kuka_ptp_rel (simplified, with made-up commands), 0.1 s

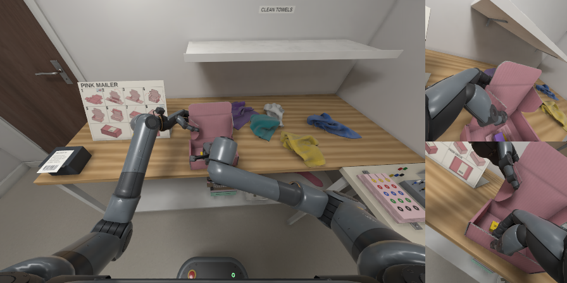R joints 36 33 -59 120 17 -83 71, 501 25 57, -1 14 -99, 99 14 1, 0, tips 16 41 123, 24 54 125, 6 54 124, -13 54 121. L joints 22 14 -3 105 56 -67 39, 629 69 162, -5 -88 -47, -100 5 0, 42, tips 17 -12 123, 26 -69 125, 6 -71 124, -14 -68 121. Torso joints 607. Base. Head 0 46. Camera 130 0 563, 70 0 -72, 0 -100 0

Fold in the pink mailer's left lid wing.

R: GRIP(0.6)
L: PTP_REL {A1 0.15, A2 0.05, A3 0.02, A4 0.09, A5 -0.03, A6 -0.13, A7 0.22}
L: GRIP(36.4)
L: SET_index({index_x -0.1, index_y 1.4, index_z 0.0})
L: SET_middle({middle_x 0.0, middle_y 1.2, middle_z 0.0})
L: SET_ring({ring_x 0.2, ring_y 1.7, ring_z -0.5})
